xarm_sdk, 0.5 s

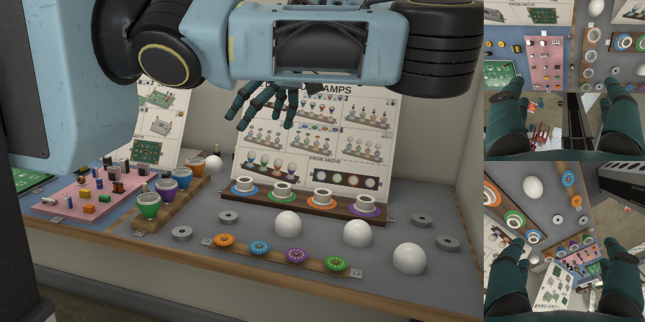R 356 -258 257, 1 38 -92, -88 45 18, 112, tips 19 -66 131, 19 66 131, -19 66 131, -19 -66 131. L 437 90 324, 0 0 -100, 0 -100 0, 112, tips 19 66 131, 19 -66 131, -19 -66 131, -19 66 131. Base. Camera -360 -466 469, 88 30 -38, 33 -94 1
right.set_servo_cartesian([356.1, -257.7, 256.7, 169.0, 19.8, -120.9])
right.set_gripper_position(850)
right.move_thumb(18.6, -65.9, 131.1)
right.move_index(18.6, 65.8, 131.2)
right.move_middle(-18.6, 65.7, 131.2)
right.move_ring(-18.6, -65.7, 131.2)
left.set_servo_cartesian([437.0, 90.3, 323.9, -179.9, 0.1, 0.0])
left.set_gripper_position(850)
left.move_thumb(18.6, 66.1, 131.0)
left.move_index(18.6, -66.1, 131.0)
left.move_middle(-18.6, -66.1, 131.0)
left.move_ring(-18.6, 66.2, 131.0)
base.move(0.0, 0.0, 0.0)

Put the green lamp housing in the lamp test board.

right.set_servo_cartesian([334.4, -116.3, 208.6, 187.2, 13.7, -37.7])
right.move_thumb(18.6, -65.8, 131.2)
right.move_index(18.6, 65.7, 131.2)
left.set_servo_cartesian([437.5, 91.3, 323.5, -180.0, 0.1, 0.0])
base.move(0.1, 0.0, 0.0)
